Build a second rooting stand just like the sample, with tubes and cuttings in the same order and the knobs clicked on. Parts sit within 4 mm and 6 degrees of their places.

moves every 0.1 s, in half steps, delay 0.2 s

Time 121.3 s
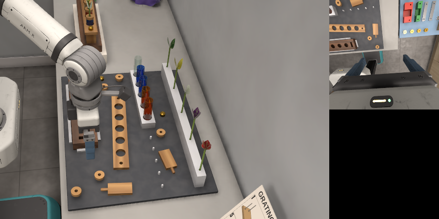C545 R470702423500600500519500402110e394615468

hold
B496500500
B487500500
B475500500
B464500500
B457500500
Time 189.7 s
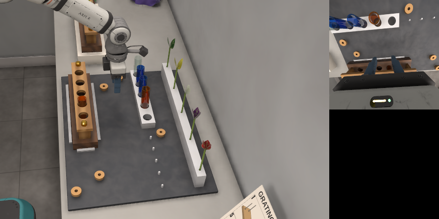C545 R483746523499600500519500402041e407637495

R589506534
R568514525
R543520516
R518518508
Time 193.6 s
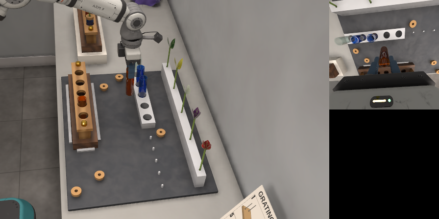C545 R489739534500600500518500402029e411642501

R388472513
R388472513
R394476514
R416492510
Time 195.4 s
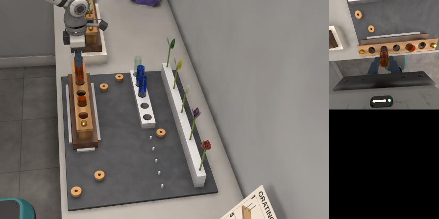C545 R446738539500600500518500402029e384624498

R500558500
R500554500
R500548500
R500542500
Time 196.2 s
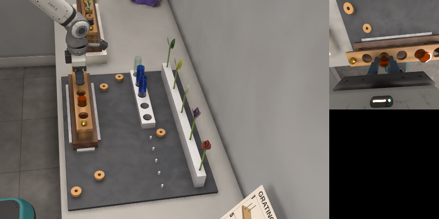C545 R446756539500600500518500402029e393630504

hold
R500502500500500500512
hold
hold
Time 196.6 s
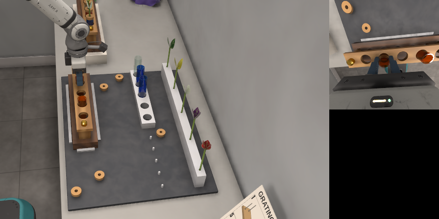C545 R446758539500600500518500402029e394631504

hold
hold
hold
R500482500
R502464501
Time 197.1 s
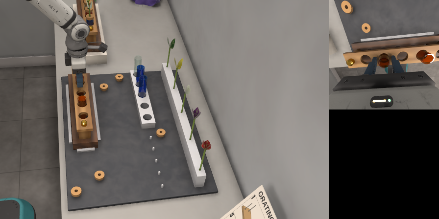C545 R446758539500600500518500402041e394631504

R509456504
R521462509
R548472519
R573482529
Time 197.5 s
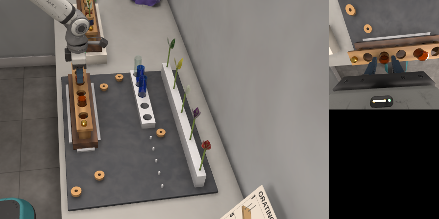C545 R447752539500600500518500402041e391629503

R589490536
R596494540
R598496540
R598496540
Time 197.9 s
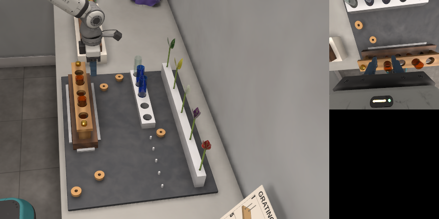C545 R460748545500600500518500402041e398633505

R598496540
R598496540
R594500539
R585504535
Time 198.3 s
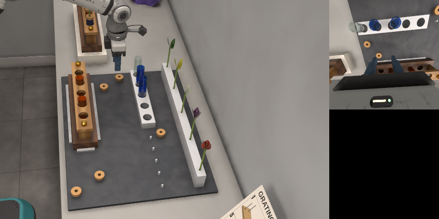C545 R481747553499600500518500402041e410646511

R562512526
R539518517
R518516508
R505512503
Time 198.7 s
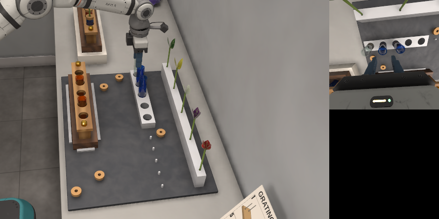C545 R498748560499600500518500402041e421662516

hold
hold
hold
hold
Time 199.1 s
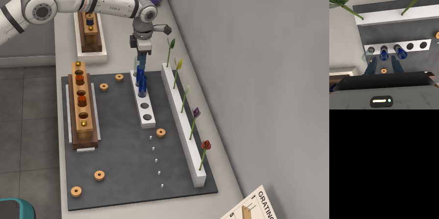C545 R501751561500600500518500402041e423666517

hold
R500512500
R500524500
R500536500
R500536500
R500530500
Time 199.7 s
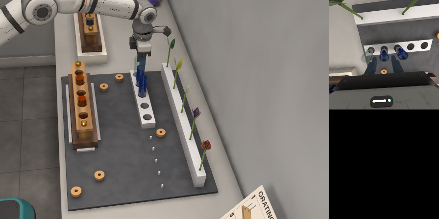C545 R501753561500600500518500402041e424667517

R500518500
R500510498
hold
R500500500
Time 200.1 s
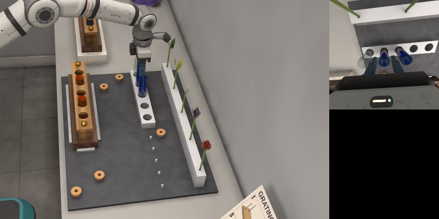C545 R501759561500600500518500402041e425670518

R500498500500498500494
hold
hold
R500498500500500500494
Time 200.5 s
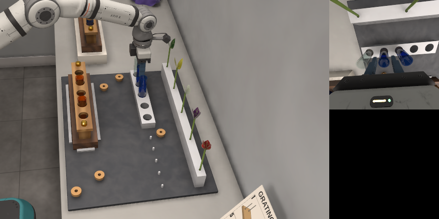C545 R501760561500600500519500402036e425670518

hold
R498500500500500500494
hold
hold
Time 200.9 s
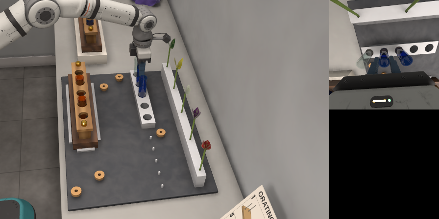C545 R501760561500600500519500402030e425670518

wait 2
R500480500
R500458500
R500434500
R494426499
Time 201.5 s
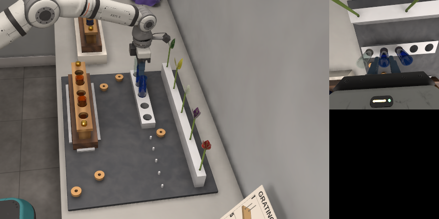C545 R501759561500600500519500402029e424669518

R468434496
R440448490
R414458486
R400464486
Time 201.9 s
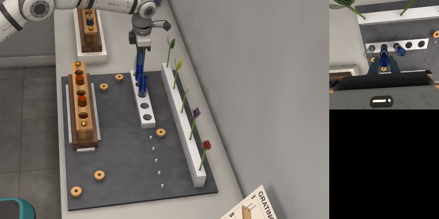C545 R498745561500600500519500402029e421662516

R391470484
R389470484
R389470484
R391470484
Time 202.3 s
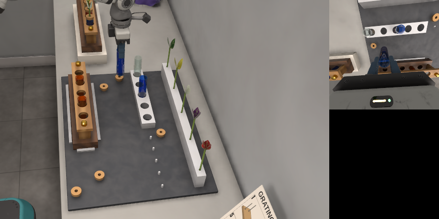C545 R479738558501600500519500402029e406643512

R393474483
R399478484
R421492488
R449506492
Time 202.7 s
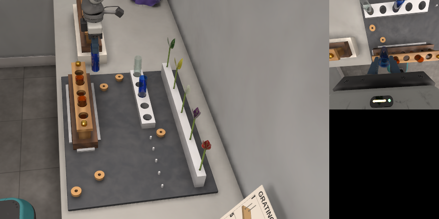C545 R456732554501600500519500402029e390629506

R475514498
R492510500
R498506500
hold
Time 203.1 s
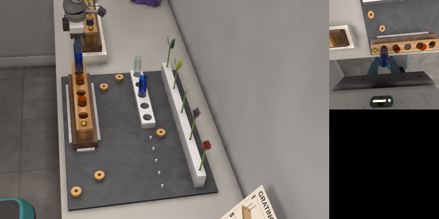C545 R444732553500600500519500402029e383625503

hold
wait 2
R500508500
R501520498
R502528500
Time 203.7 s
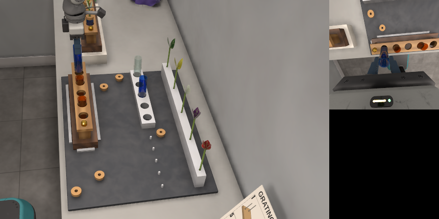C545 R443733553500600500519500402029e383625503

R500532500
R498544500
R500556500
R500558500
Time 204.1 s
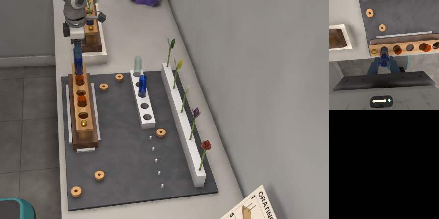C545 R444738553500600500519500402029e385626505

R500554498
R498548499
R500542500
R500534500
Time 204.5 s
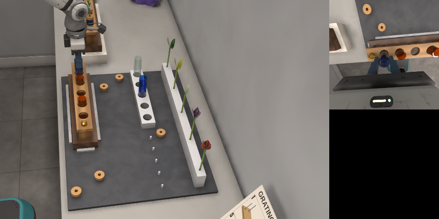C545 R444750553500600500519500402029e390630509

R500524500
hold
hold
R500502500500500500512
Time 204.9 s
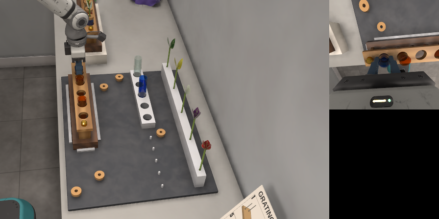C545 R444758553500600500519500402029e393633511

hold
hold
hold
hold
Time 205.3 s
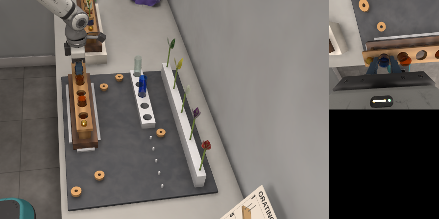C545 R444758553500600500519500402038e393633511

hold
R500482500
R502466500
R509458504
R523460509
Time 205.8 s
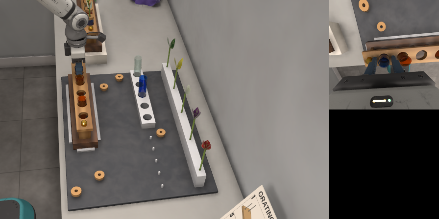C545 R444757553500600500519500402041e393633511

R548472521
R571482530
R588490538
R594494541
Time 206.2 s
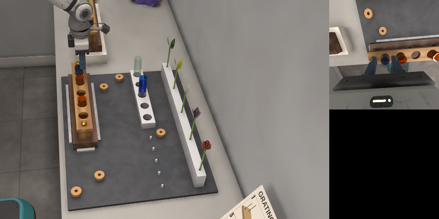C545 R449749555500600500519500402041e392632510

R597496542
R599496542
R599496542
R597498542
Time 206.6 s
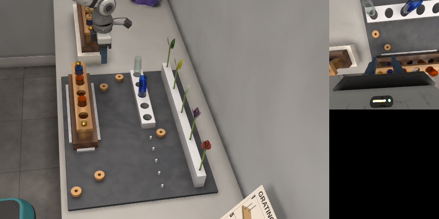C545 R468747563500600500519500402041e403643515

R592500541
R585504537
R562512526
R537518518
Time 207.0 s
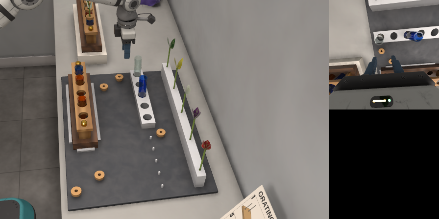C545 R488747572499600500519500402041e416660521

R516516508
R507510502
hold
R500500500
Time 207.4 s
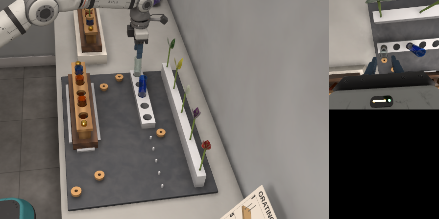C545 R497750576500600500519500402041e422673525

hold
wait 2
R498512500
R499524502
R499534502
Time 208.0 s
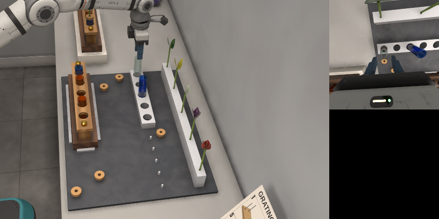C545 R498751576500600500519500402041e422673524

R500536500
R500530498
R500520500
hold
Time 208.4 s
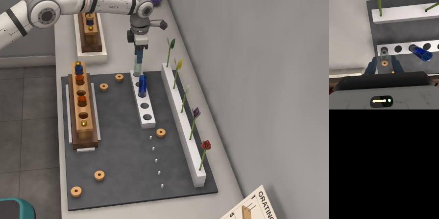C545 R498757576500600500519500402041e423675525

R498502500
R500498500500500500494
hold
R500500500
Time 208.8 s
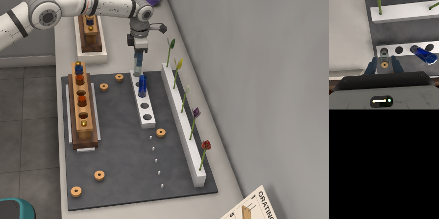C545 R498760576500600500519500402041e423677525

R500500500500500500494
R500500500500500500494
R500500500500500500494
hold
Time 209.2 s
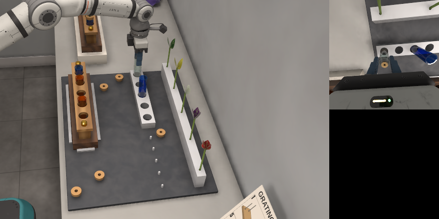C545 R498760576500600500519500402032e424677525

hold
R498500500500500500494
hold
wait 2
R500480498
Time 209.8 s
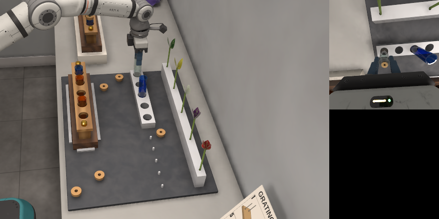C545 R498760576500600500519500402029e423677526

R500458498
R500434498
R495428495
R478434479
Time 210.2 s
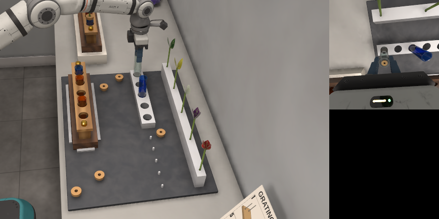C545 R498754576500600500519500402029e423675525

R456450455
R439460435
R428468423
R425474420
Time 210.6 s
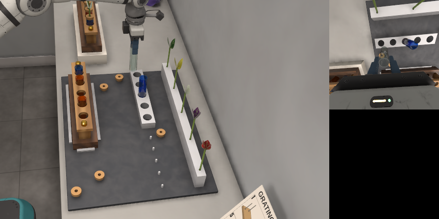C545 R491742570500600500519500402029e418662521

R423476420
R423476420
R423474420
R424474418
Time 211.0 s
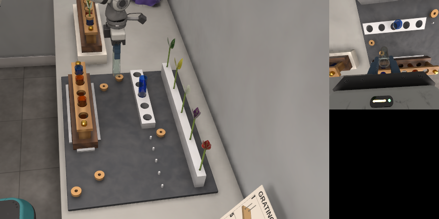C545 R476737553500600500519500402029e406641510

R425476420
R425478422
R428482425
R444494442
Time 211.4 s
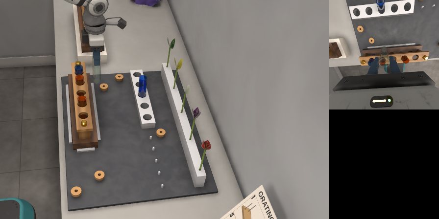C545 R460732536500600500519500402029e392628499

R461508460
R483514481
R494512493
hold
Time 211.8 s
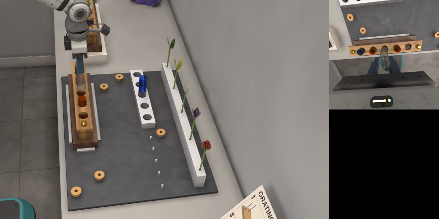C545 R449732525500600500519500402029e381621491

hold
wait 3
R500510500
R500520500
R500528500502500500500
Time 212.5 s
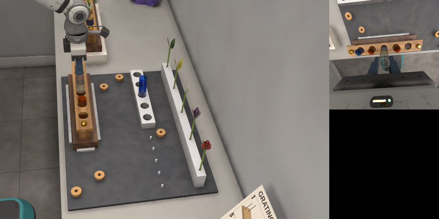C545 R449733525500600500519500402029e382621491

R500532500
R500544500
R500556500
R500558500
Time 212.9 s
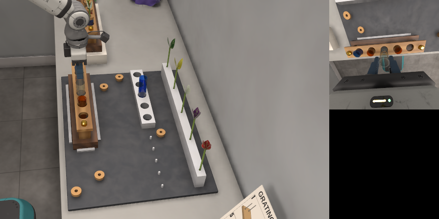C545 R449738525500600501519501402029e384622492

R500554500
R500548500
R500542500
R500534498
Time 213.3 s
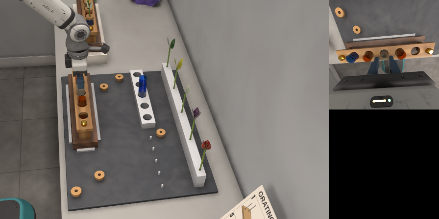C545 R449750525500600501519501402029e390626495

R500524498
hold
R500502500
hold
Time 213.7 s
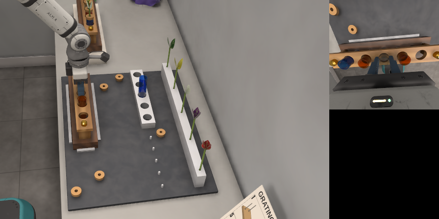C545 R449758525500600501519501402029e395629497

hold
R500502500500500500512
hold
hold
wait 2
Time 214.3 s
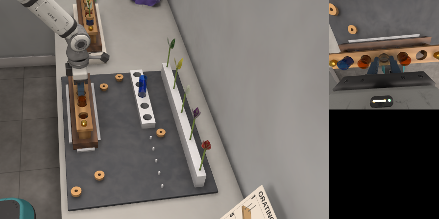C545 R449758525500600501519501402035e395629497

hold
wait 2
R498482500
R500466502
R509458504
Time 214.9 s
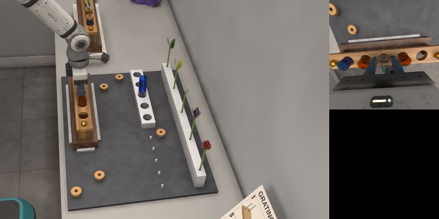C545 R449758525500600501519501402041e395629497

R522462507
R550470519
R573480529
R589490536498500500500
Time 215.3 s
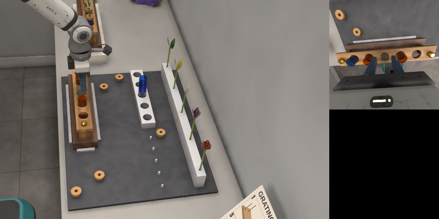C545 R452750526500600501519501402041e392627496

R596496538
R598496538
R600496537
R600496537
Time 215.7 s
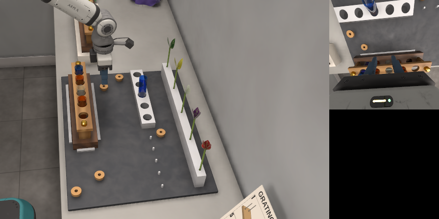C545 R471748534500600500519500402041e401634500

R598498540
R592500537
R582504533
R561512524
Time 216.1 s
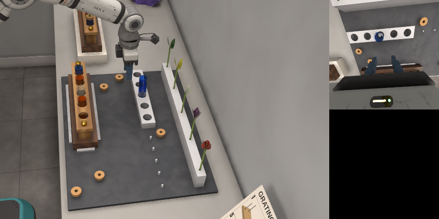C545 R492747542500600500519500402041e414647505

R539518515
R518516508
R507510502
R500506500
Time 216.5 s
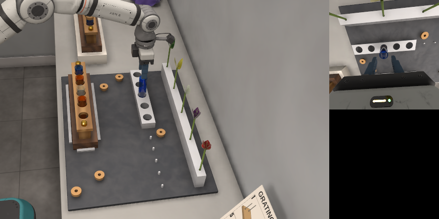C545 R503750546500600500519500402041e423660509

hold
hold
hold
hold
R500510500
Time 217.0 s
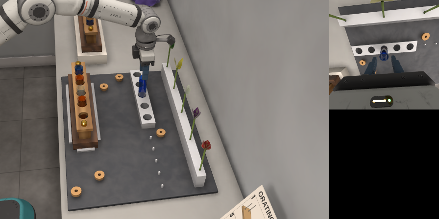C545 R503751546500600500519500402041e424661509

R498524500
R498536500
R500536500
R500528500
R500520500
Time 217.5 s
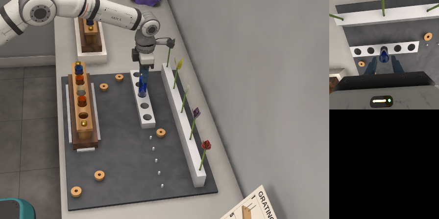C545 R503756546500600500519500402041e425664510

hold
hold
hold
R500500498500500500494
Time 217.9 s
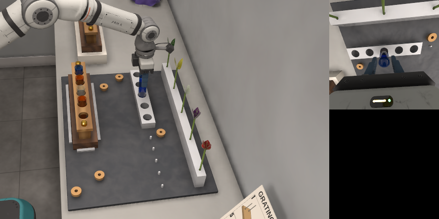C545 R503760546500600500519500402041e426665510

hold
hold
hold
R498498500500500500494
hold
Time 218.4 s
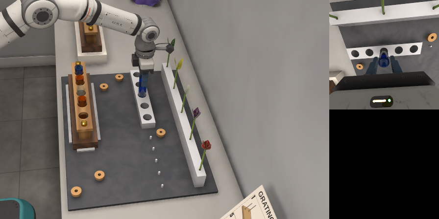C545 R503760546500600500519500402035e426665510

R500498500500500500494
hold
R500500500
hold
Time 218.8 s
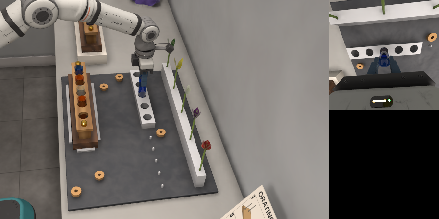C545 R503759546500600500519500402030e426665510

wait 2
R500478500
R500458500
R498436500
R495430495
